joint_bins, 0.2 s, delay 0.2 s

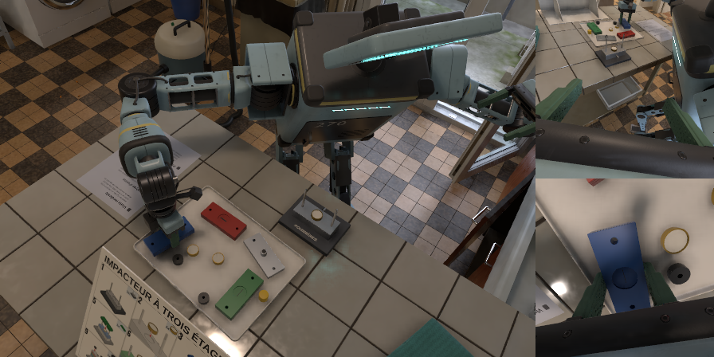R joints 105 93 -75 107 -89 91 -106, 387 -542 28, 0 0 -100, 87 49 1, 50. L joints 60 64 19 123 -40 92 -25, 317 283 286, 5 -89 -45, -100 -4 -3, 110. Torso joints 390. Base. Camera 949 -439 950, -60 15 -78, 16 98 6

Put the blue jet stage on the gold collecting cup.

133 116 139 137 132 143 184 88 128 128 128 128 128 128 128 255 128 128 128 128
